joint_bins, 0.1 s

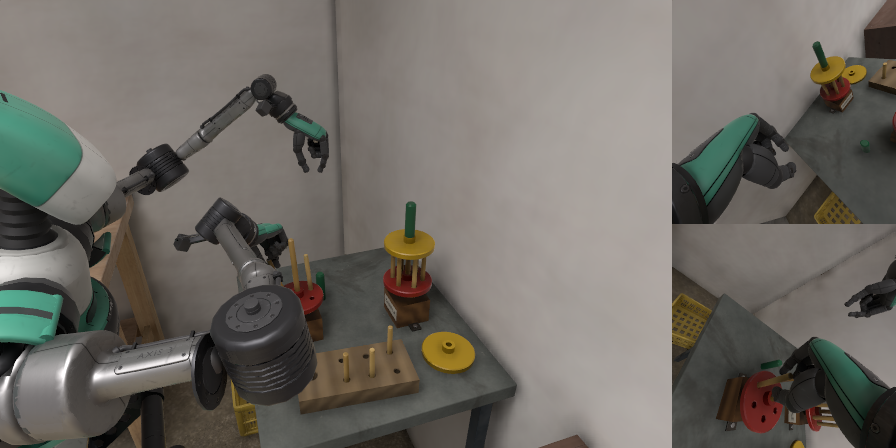R joints 112 26 -93 121 -122 63 -143, 447 91 174, 34 -9 -94, 45 89 8, 10, tips 15 29 124, 15 64 126, 7 44 74, -9 40 66, -21 39 59. L joints 96 51 -48 82 80 -88 -2, 617 284 305, 0 0 -100, -89 46 0, 9, tips 15 -29 124, 16 -64 126, 7 -43 74, -10 -40 66, -21 -39 60. Torso joints 172. Base. Camera 296 -659 687, 32 81 -48, 92 -39 -4

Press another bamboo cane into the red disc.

128 128 128 128 128 128 128 28 128 128 128 128 128 128 128 128 128 128 128 128 128 128 128 128 128 128 128 128 128 128 24 128 128 128 128 128 128 128 128 128 128 128 128 128 128 128 128 128 128 128
